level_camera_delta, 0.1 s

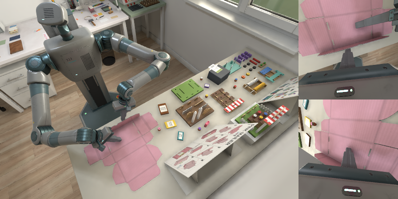R -246 925 391, 45 85 27, -72 52 -46, 0. L -225 881 512, -23 96 -14, -85 -26 -46, 0. Base. Camera 941, -5 80 60, 100 6 0

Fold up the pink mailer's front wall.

R499520501500500503500 L524516483498492505501 B500500500
